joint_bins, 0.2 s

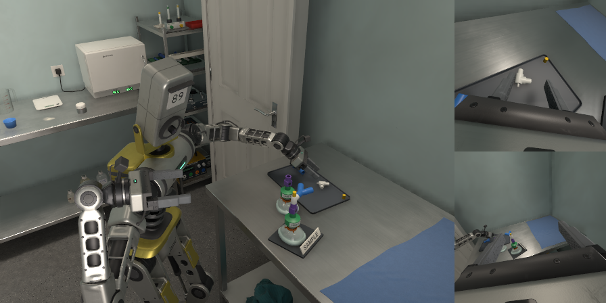R joints 28 65 62 135 -69 89 18, 257 -302 466, 85 52 -8, 52 -85 7, 110. L joints 20 67 -20 101 50 -48 -151, 550 420 85, 78 0 -63, 4 -100 6, 61. Torso joints 450. Base. Camera 581 -961 981, -26 82 -51, 96 28 -3

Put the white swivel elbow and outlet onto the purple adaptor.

128 128 128 128 128 128 128 255 146 118 118 118 122 106 125 140 128 128 128 128
